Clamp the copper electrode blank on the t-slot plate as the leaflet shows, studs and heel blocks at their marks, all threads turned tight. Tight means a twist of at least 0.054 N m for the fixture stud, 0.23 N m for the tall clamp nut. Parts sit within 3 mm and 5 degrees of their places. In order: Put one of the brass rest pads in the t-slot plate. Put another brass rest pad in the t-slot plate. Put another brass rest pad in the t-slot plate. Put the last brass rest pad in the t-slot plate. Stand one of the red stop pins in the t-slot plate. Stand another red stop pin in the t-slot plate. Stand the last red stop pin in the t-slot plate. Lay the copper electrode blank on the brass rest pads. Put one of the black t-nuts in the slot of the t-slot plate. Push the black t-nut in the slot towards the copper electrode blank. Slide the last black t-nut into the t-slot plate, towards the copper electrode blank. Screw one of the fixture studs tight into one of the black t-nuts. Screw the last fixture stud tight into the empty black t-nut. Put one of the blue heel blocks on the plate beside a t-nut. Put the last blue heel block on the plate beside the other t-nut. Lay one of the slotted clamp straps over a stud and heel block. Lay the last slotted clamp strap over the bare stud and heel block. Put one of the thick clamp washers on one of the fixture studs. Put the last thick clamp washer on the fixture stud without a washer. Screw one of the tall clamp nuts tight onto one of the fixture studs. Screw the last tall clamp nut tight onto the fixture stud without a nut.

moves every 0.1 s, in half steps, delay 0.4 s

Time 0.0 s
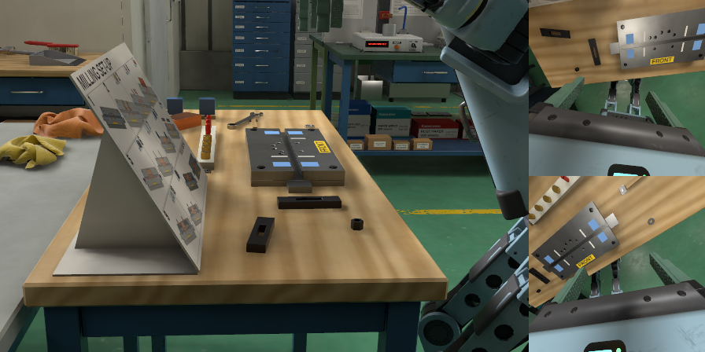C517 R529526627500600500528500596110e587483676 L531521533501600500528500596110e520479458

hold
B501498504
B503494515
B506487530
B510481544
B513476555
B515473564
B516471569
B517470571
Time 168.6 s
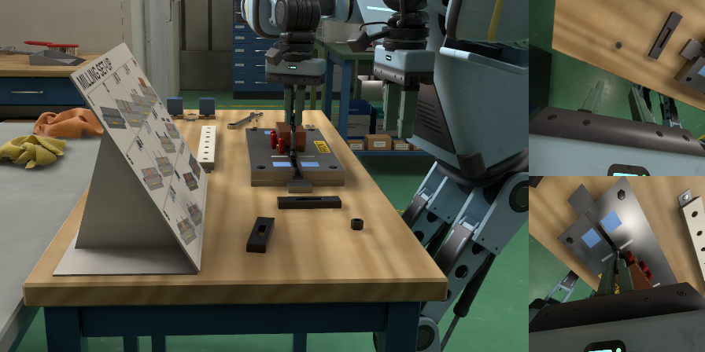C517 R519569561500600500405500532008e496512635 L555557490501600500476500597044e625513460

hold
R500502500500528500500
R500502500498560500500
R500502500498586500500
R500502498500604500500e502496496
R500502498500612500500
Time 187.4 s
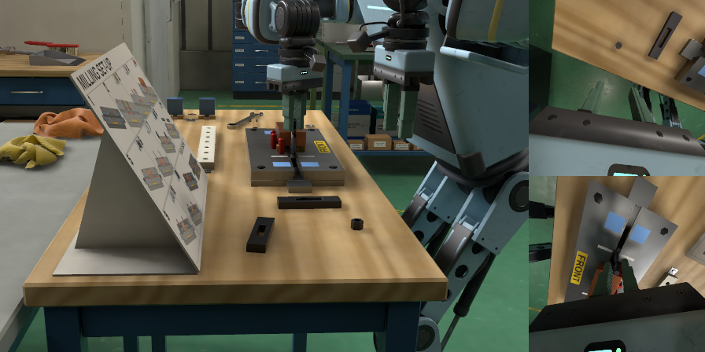C517 R519571561500600500424500435017e496515635 L555557490501600500476500597044e625513460

R500500500500382500500
R500500500500382500500
R500500500500382500500
R500500500500382500500
R500500500500382500500
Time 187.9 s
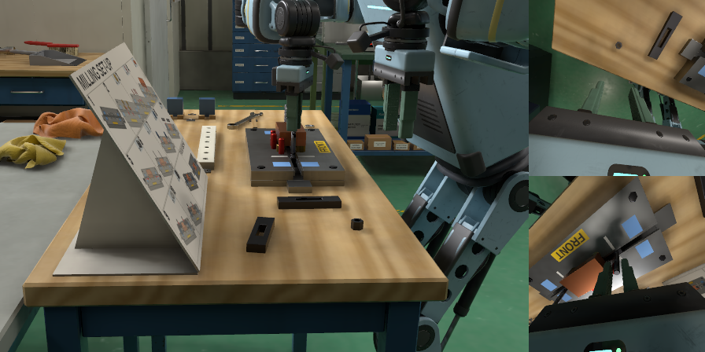C517 R519571561500600500481500402017e496514635 L555557490501600500476500597044e625513460

R500500500500382500500
R500500500500382500500
R500500500500382500500
R500500500500382500500
R500500500500382500500
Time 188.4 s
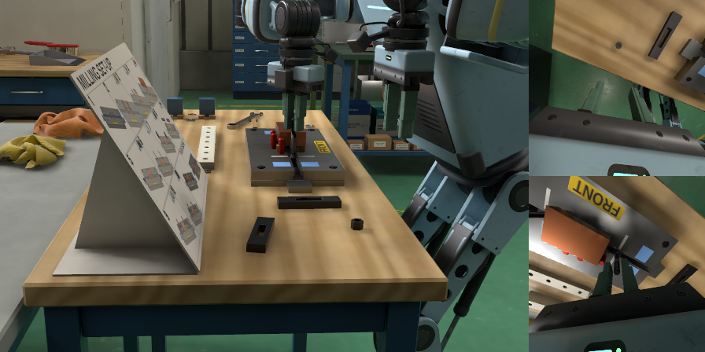C517 R520571561500600500580500440017e496514635 L555557490501600500476500597044e625513460

R500500500500382500500
R500500500500382500500
R500500500500382500500
R500500500502382500500
R500500500502382500500
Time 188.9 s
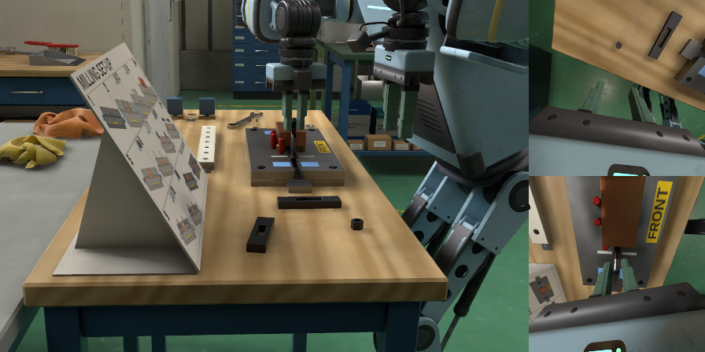C517 R520571561500600500594500535017e496514635 L555557490501600500476500597044e625513460

R500500500500382500500
R500500500500384498500
R500500500500384500500
R500500500500392500500
R500500500500408500500
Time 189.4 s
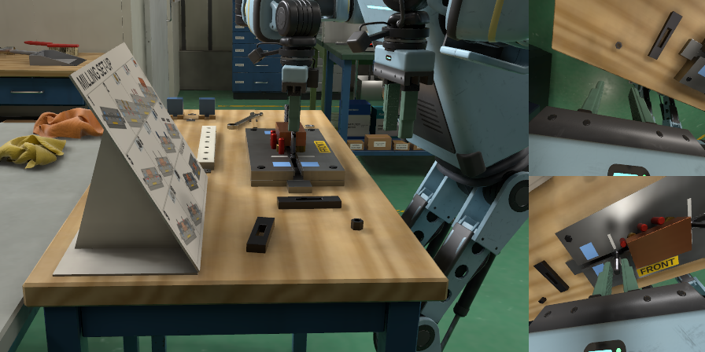C517 R520571561500600500510500600017e496514635 L555557490501600500476500597044e625513460

R500500500500442500500
hold
hold
hold
R500500500500500500489
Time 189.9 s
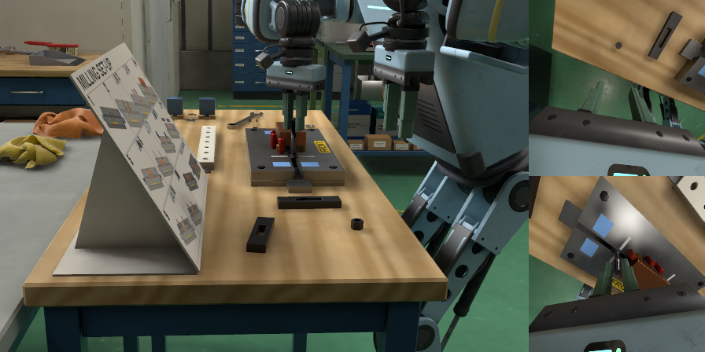C517 R520571561500600499418501558017e496514635 L555557490501600500476500597044e625513460

hold
hold
hold
R500500500500518500500
R500500500500554500497
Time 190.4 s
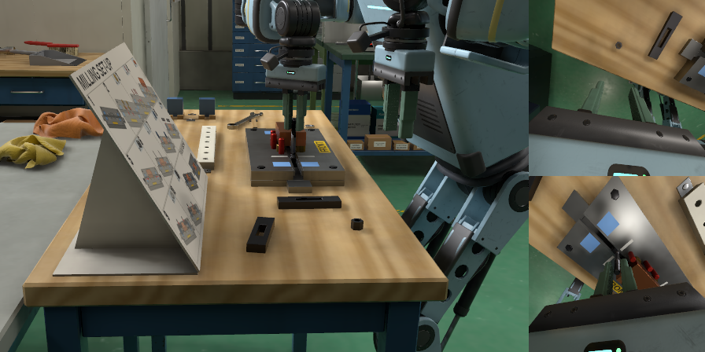C517 R520571561500600499410501543009e496514635 L555557490501600500476500597044e625513460

R500500500500586500500e500494498
R500500500500604500500
R500500500500614500500
R500500500500618500500
R500500500500618500500
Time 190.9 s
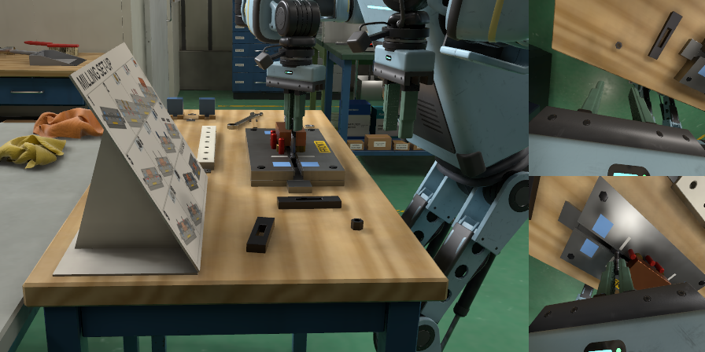C517 R520571561500600499424501566008e496514635 L555557490501600500476500597044e625513460

R500500500500618500500
R500500500500618500500
R500500500500618500500
R500500500500618500500
R500500500500618500500
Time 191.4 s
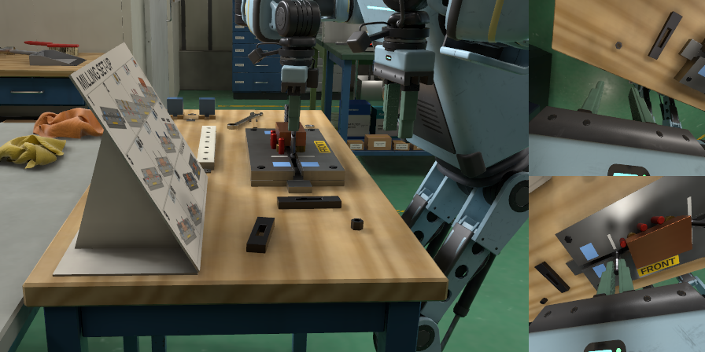C517 R520571561500600500522500598008e496513635 L555557490501600500476500597044e625513460

R500500500500618500500e500496502
R500500500500618500500
R500500500500618500500
R500500500500618500500
R500500500500618502500
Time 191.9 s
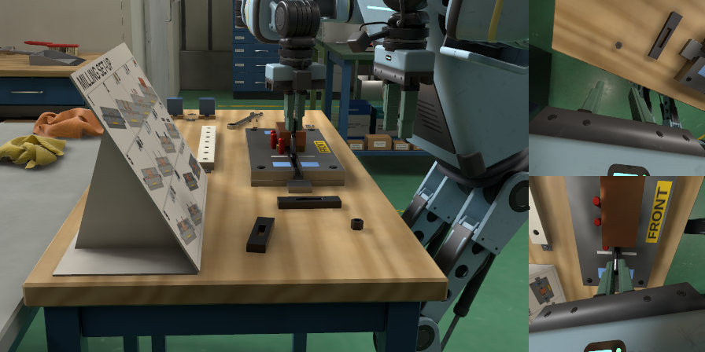C517 R519571561500600500597500523008e496514635 L555557490501600500476500597044e625513460

R500500500500618502500
R500500500500618500500
R500500500500618500500
R500500500500618500500
R500500500500618500500e500496498
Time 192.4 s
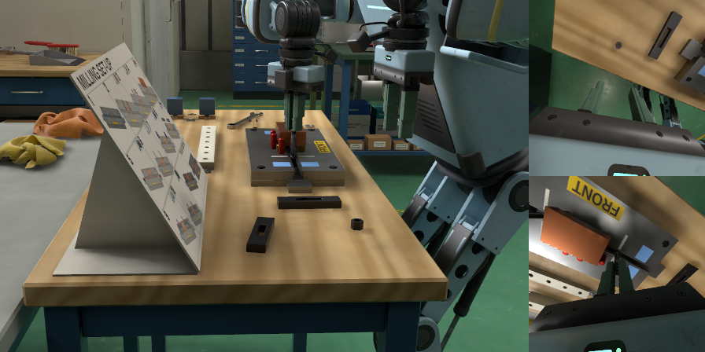C517 R520571561500600500564500423008e496514635 L555557490501600500476500597044e625513460

R500500500500612500500
R500500500500602500500
R500500500500578500500
R500500500500538500500
hold
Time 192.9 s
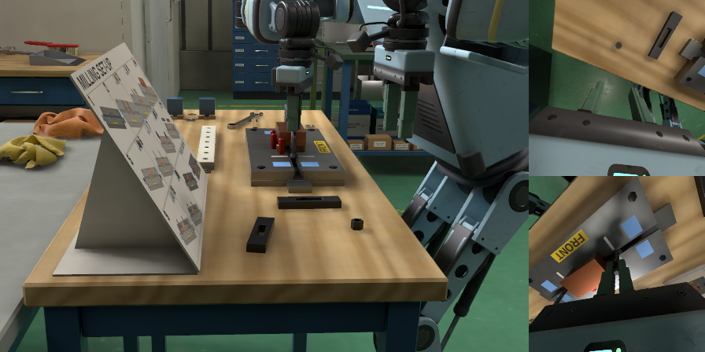C517 R519571561501600500460500408008e496515635 L555557490501600500476500597044e625513460

hold
R500500500500500500509
hold
hold
hold
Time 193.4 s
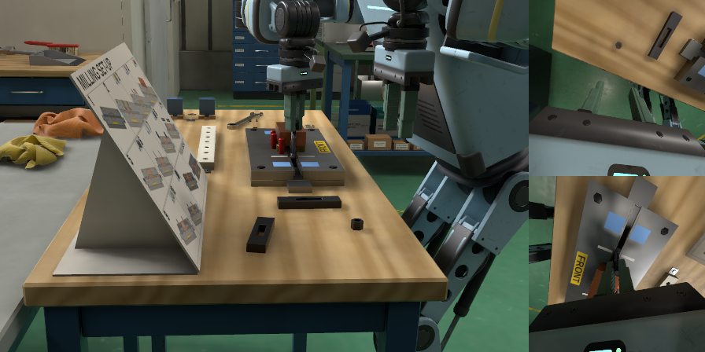C517 R519571561500600500424500436008e496515635 L555557490501600500476500597044e625513460

R500500500500496500500
R500500500500474500500
R500500500500444500500
R500500500500416500500
R500500500500394500500
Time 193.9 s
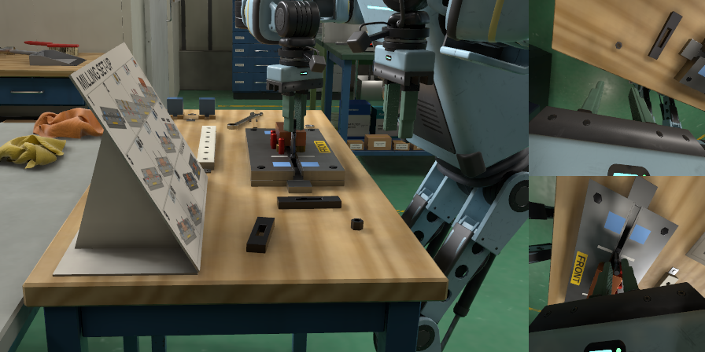C517 R519571561500600500423500436017e496515635 L555557490501600500476500597044e625513460

R500500500500384500500
R500500500500384500500
R500500500500384500500
R500500500500384500500
R500500500500384500500
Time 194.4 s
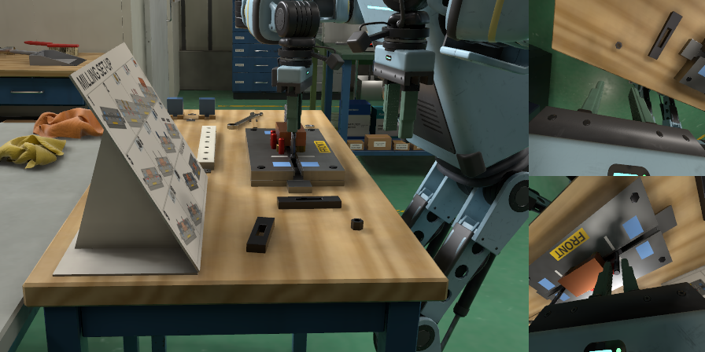C517 R519571561501600500484500401017e496515635 L555557490501600500476500597044e625513460

R500500500500382500500
R500500500500382500500
R500500500500384500500
R500500500500384500500
R500500500500382500500
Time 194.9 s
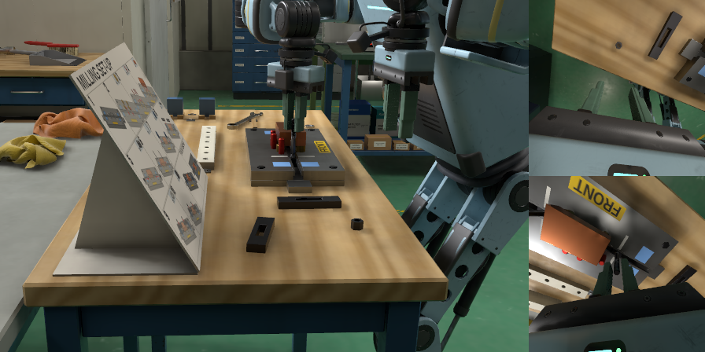C517 R520571561500600500581500441017e496515635 L555557490501600500476500597044e625513460

R500500500500382500500
R500500500500384500500
R500500500500384500500
R500500500500384500500
R500500502500384500500
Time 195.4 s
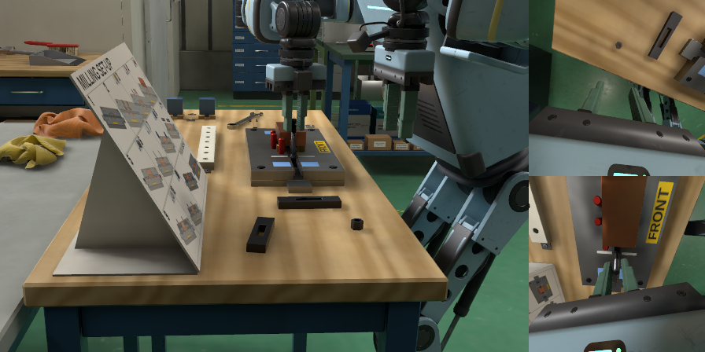C517 R520571561500600500589500546017e496514635 L555557490501600500476500597044e625513460

R500500502502384500500
R500500500502382500500
R500500498500384500500
R500500500500400500500
R500500500500424500500
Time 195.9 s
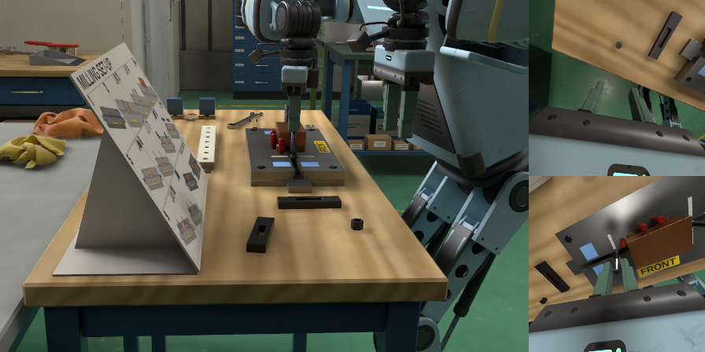C517 R520571561500600499500501600017e496514635 L555557490501600500476500597044e625513460

R500500500502456500500
R500500500500484500500
hold
R498500500500500500500
hold
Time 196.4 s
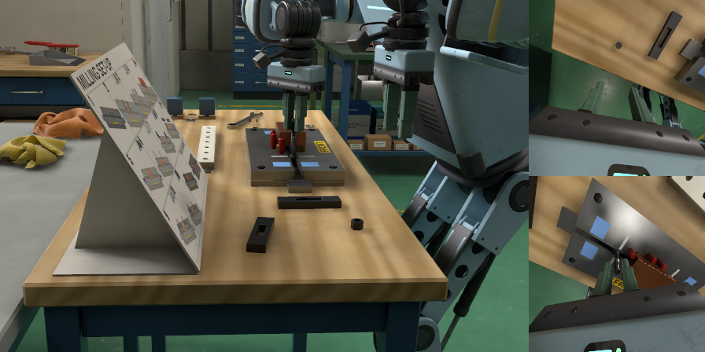C517 R520571561500600499422500563017e496514635 L555557490501600500476500597044e625513460

R500500500
R500500500500500500490
hold
hold
R500500500500500500497
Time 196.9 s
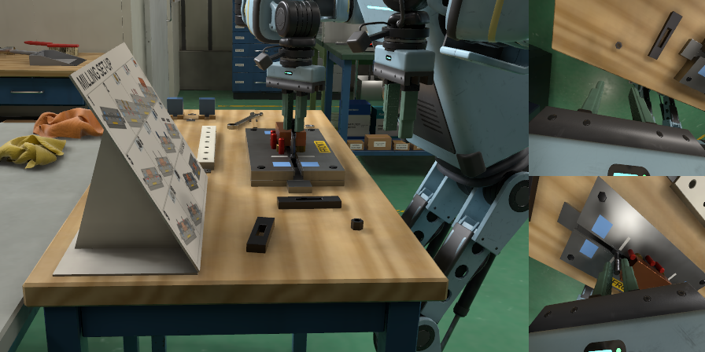C517 R519571561500600500420500560017e496514635 L555557490501600500476500597044e625513460

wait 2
R500500500500504500500
R500500500500528500500e500492500
R500500500500556500500
R500500500500584500500
R500500500500604500500
R500500500500614500500
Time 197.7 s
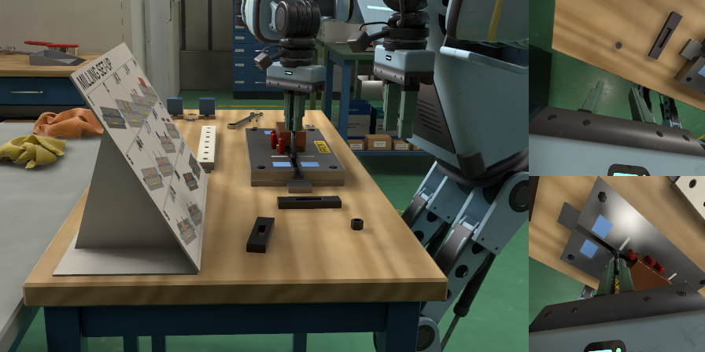C517 R519571561500600500421500561008e496514635 L555557490501600500476500597044e625513460

R500500500500616500500
R500500500500616500500
R500500500500616500500
R500500500500618500500
R500500500498616500500
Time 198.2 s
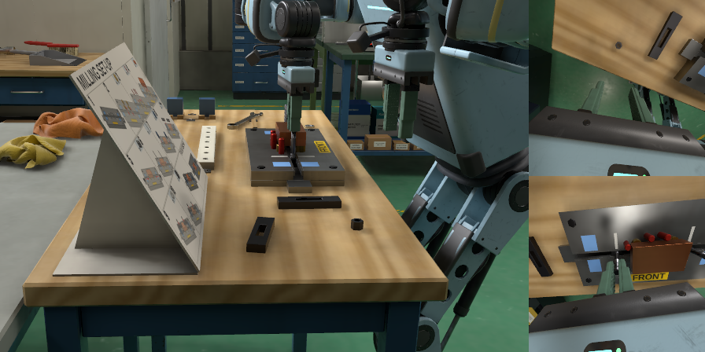C517 R519571561500600500489500599008e496513635 L555557490501600500476500597044e625513460

R500500500498616500500
R500500500500616500500
R500500500500616500500e500494498
R500500500500616500500
R500500500500616500500
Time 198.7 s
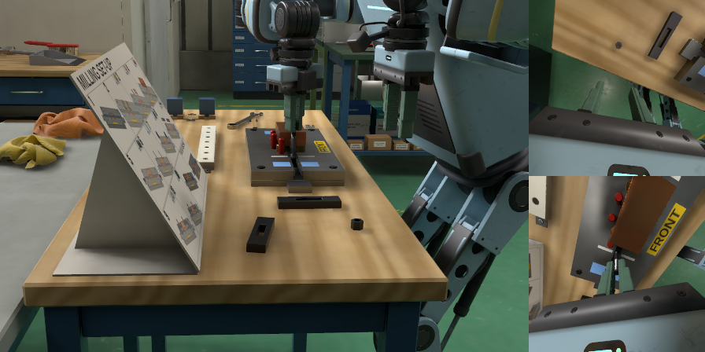C517 R519571561500600500577500564008e496514635 L555557490501600500476500597044e625513460

R500500500500616500500
R500500500500616502500
R500500500500614502500
R500500500500600500500
R498500500500580500500
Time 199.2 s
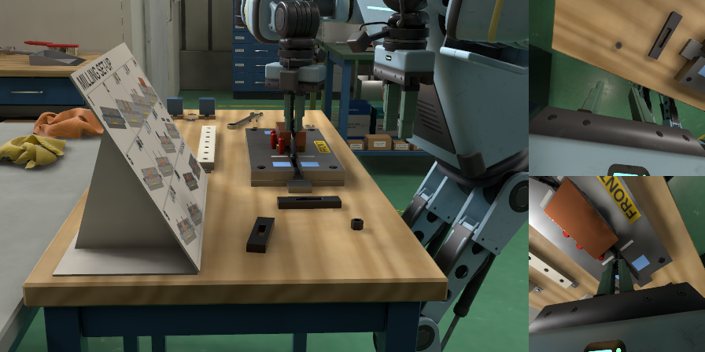C517 R520572561501600500587499451008e496514635 L555557490501600500476500597044e625513460

R498500500500570500500
R500500500500566500500
R500500500500560500500
R500500500500556500500
R500500500500548500500
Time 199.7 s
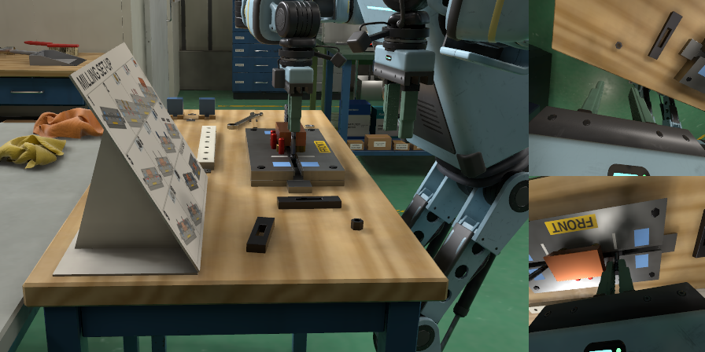C517 R520572561500600499509499400008e496515635 L555557490501600500476500597044e625513460

R500500500500542500500
R500500500500536500500
R502500500500528500500
R502500500500516500500
hold
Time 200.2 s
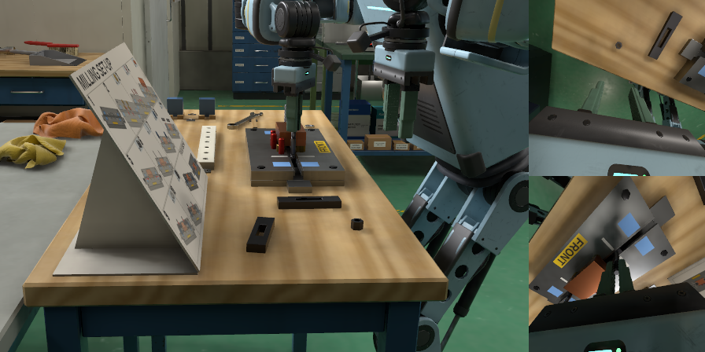C517 R519572561500600500456500410008e496515635 L555557490501600500476500597044e625513460

R500500500
hold
hold
hold
R500500500500502500500
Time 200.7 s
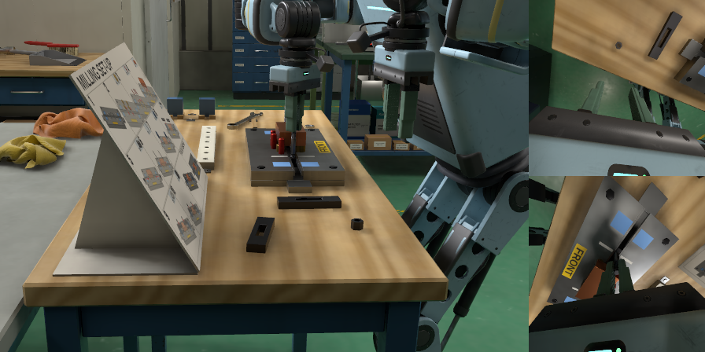C517 R519572561500600500438500421008e496516635 L555557490501600500476500597044e625513460

R500500500500508500500
R500500500500514500500
R500500500500510500500
R500500500500504500500
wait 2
R500500500500500500510
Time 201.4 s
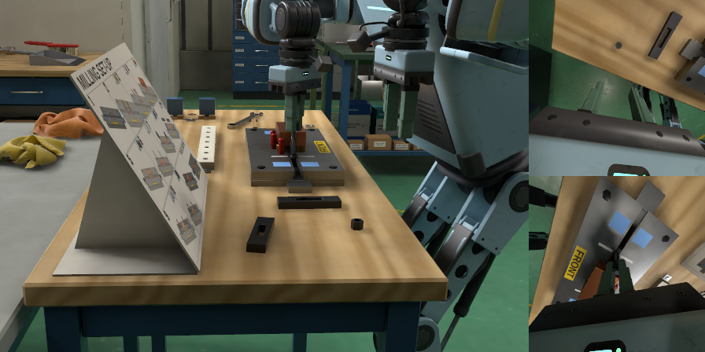C517 R519572561500600500433500425008e496516635 L555557490501600500476500597044e625513460

hold
hold
hold
R500496500
R500486500
R500472500
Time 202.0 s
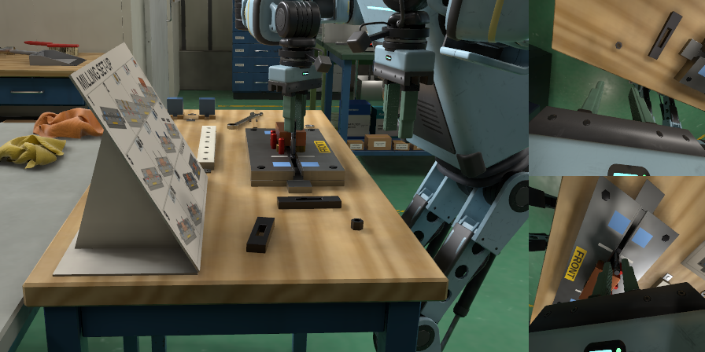C517 R520572561500600500433500426018e496516635 L555557490501600500476500597044e625513460

R500462502
R496462508500494500540
R488472520500484500500
R474482540500474500500
R460486562500466500500e482488568
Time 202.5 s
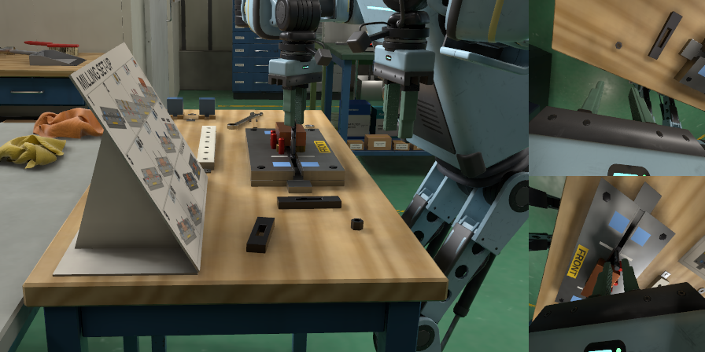C517 R520567561500600500433500426018e496514635 L555557490501600500476500597044e625513460

R450490582500462498500
R442494596502458498500
R438496602502454500500
R438498604500450500500
R436502606500446500500
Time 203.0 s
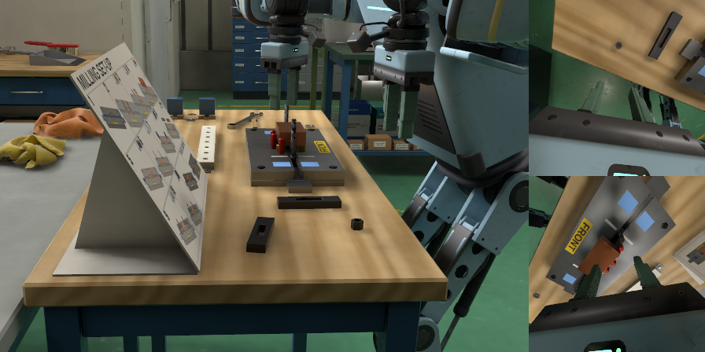C517 R513561572500600499451499413058e493510645 L555557490501600500476500597044e625513460

R435504606500444500500
R436504604500442500500
R436504604502440500500e526500592
R436506604502440500500e532498590
R436506604500440500500
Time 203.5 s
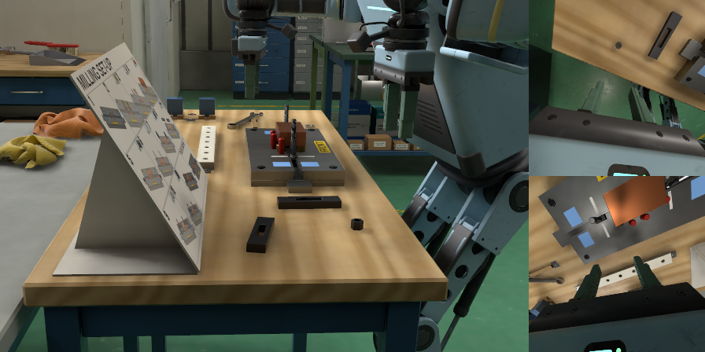C517 R497561597500600499490499401058e492511674 L555557490501600500476500597044e625513460

R436508604500438500500
R438512604500438500500
R436510604500440502500
R436510604500440502500
R438514604500442500500
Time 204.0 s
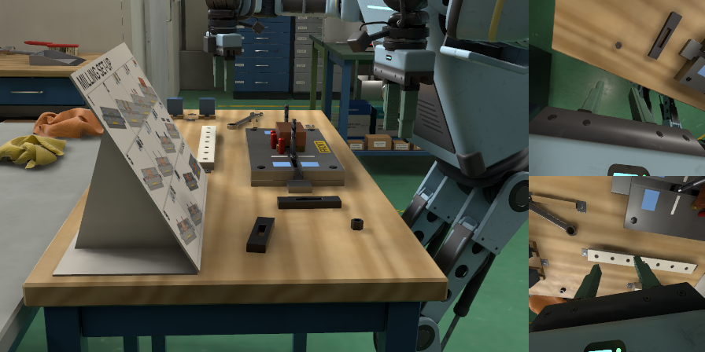C517 R477562628501600499549499413058e499512700 L555557490501600500476500597044e625513460

R438516604502444500500e524498532
R436516604502448502500e520496524
R436516602500450502500
R440520598500454500500
R448526590500458500500
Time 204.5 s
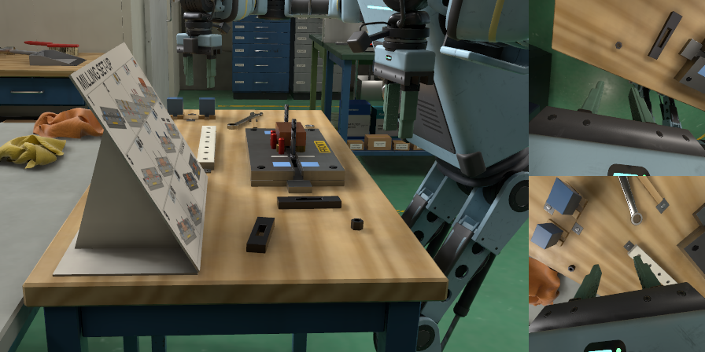C517 R461565653501600499585499447058e509514715 L555557490501600500476500597044e625513460

R456522572500464502500
R468522552502470502500
R480522530502476502500
R492520512
R498516504500496500500
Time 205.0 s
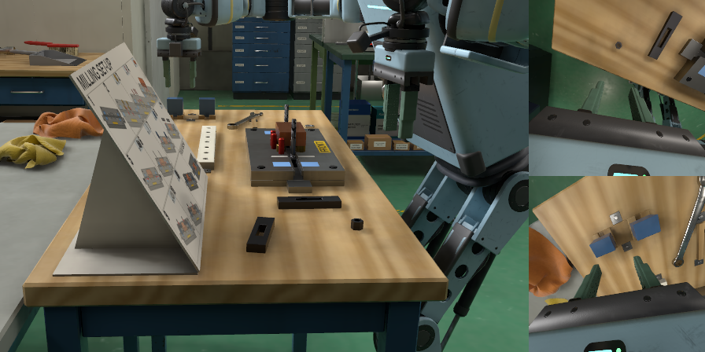C517 R443571682501600499600499493058e512515718 L555557490501600500476500597044e625513460

R500508500
hold
hold
hold
R498508498
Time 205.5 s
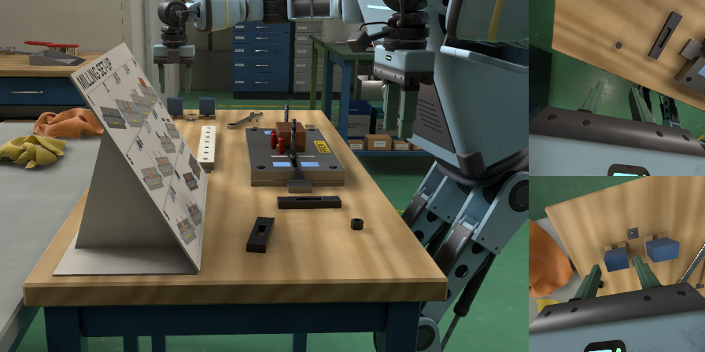C517 R440576688500600500600500507058e511517718 L555557490501600500476500597044e625513460

R498516494
R498530494
R500538498500498500500
R500534502
R500520502
R502510500
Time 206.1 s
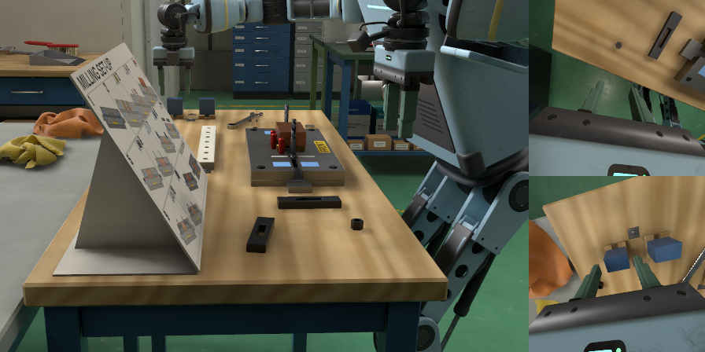C517 R440578687500600500600500507058e511518717 L555557490501600500476500597044e625513460

hold
hold
R498500500500500500460
R498500500500500500460
R500500500500500500460
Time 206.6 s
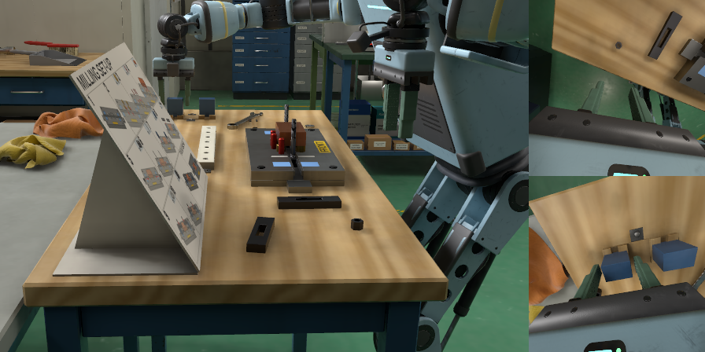C517 R440585687500600500600500508058e510520716 L555557490501600500476500597044e625513460

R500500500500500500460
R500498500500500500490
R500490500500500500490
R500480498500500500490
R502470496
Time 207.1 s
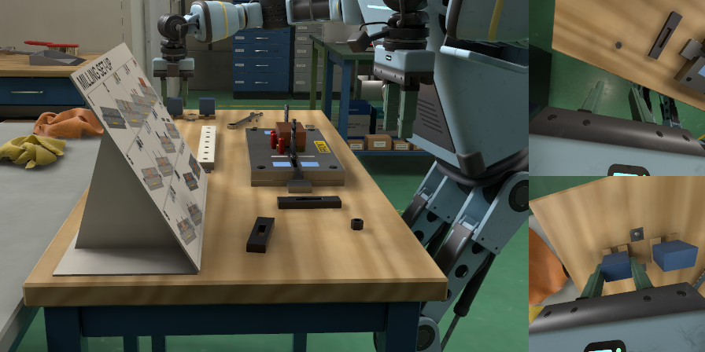C517 R439585687501600500600500508044e510521716 L555557490501600500476500597044e625513460

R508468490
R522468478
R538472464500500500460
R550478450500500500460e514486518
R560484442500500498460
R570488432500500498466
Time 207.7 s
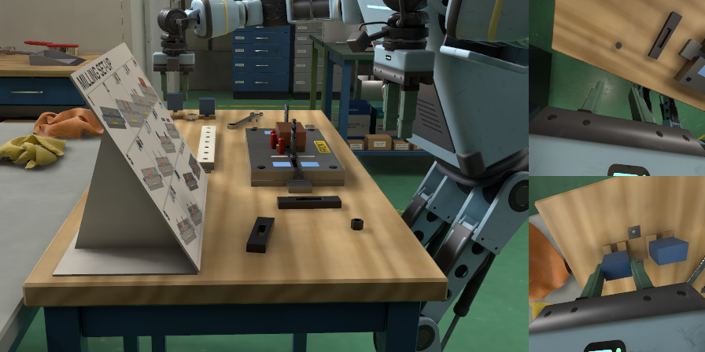C517 R440580686500600500600500508045e511519717 L555557490501600500476500597044e625513460

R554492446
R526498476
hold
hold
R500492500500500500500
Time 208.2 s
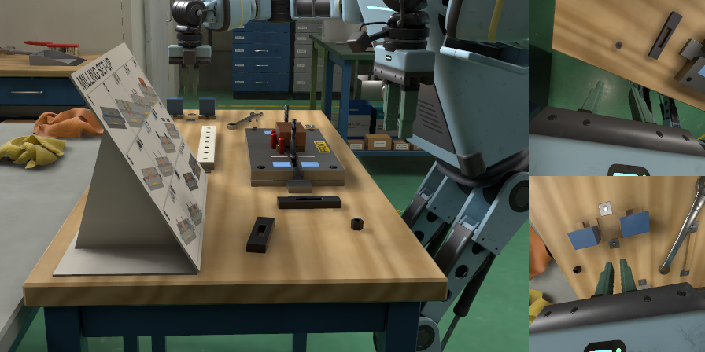C517 R455574672500600500600500508005e514516722 L555557490501600500476500597044e625513460

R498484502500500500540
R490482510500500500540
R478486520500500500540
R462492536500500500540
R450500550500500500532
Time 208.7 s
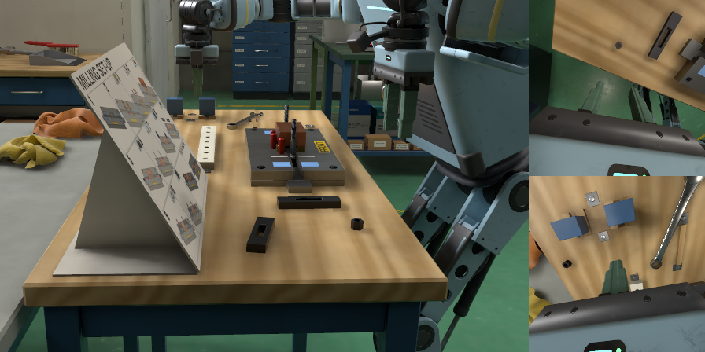C517 R458573669500600500600500508000e515516722 L555557490501600500476500597044e625513460

R444508556
R444514556
R456518544
R470520530500498500500
R484520516
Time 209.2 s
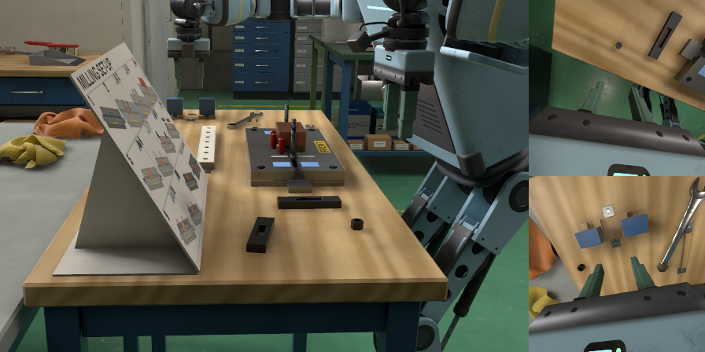C517 R450570677500600500600500507055e514515721 L555557490501600500476500597044e625513460

R494518504
R500512500
hold
hold
hold
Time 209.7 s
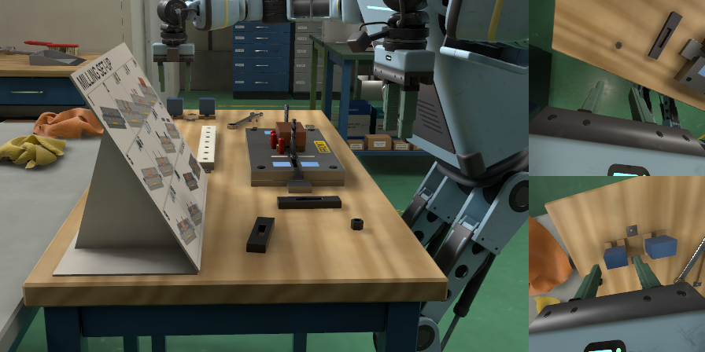C517 R440575687501600500600499508058e511517717 L555557490501600500476500597044e625513460

R498506498
R498514498
R500528498
R500536500
R500532500
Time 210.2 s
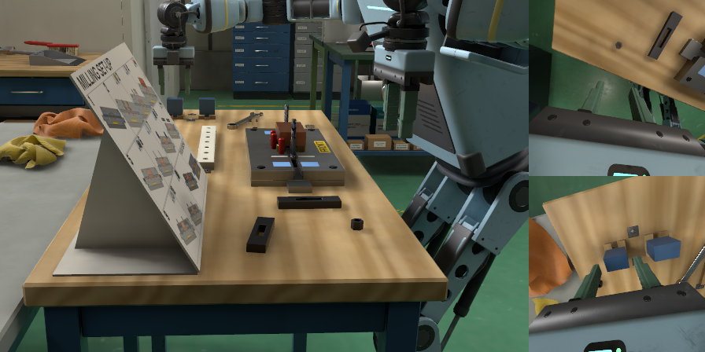C517 R440577687500600500600500508058e511518717 L555557490501600500476500597044e625513460

R500520500
R500510500
hold
hold
R500500500500502500460
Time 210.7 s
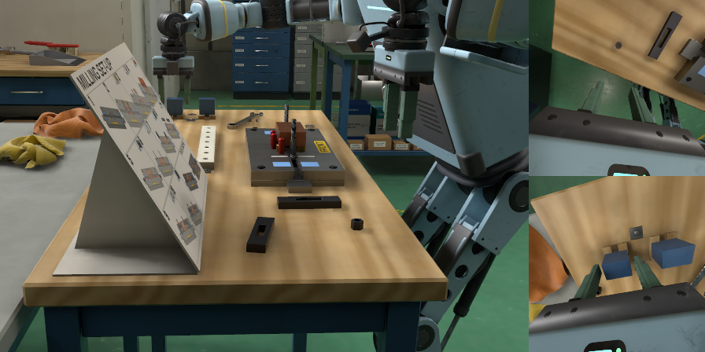C517 R439584686501600500600499508058e510520716 L555557490501600500476500597044e625513460

R500500500500502500460
R500500500500500500460
R500500500500500500490
R500498500500500500490
R500490500500500500490
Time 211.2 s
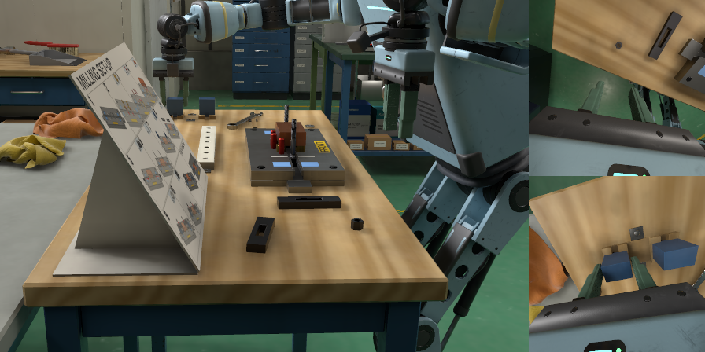C517 R439585686501600500600499507044e510521716 L555557490501600500476500597044e625513460

R500480498
R502470496
R508468490
R522466478
R536466464
R548472452e516484518
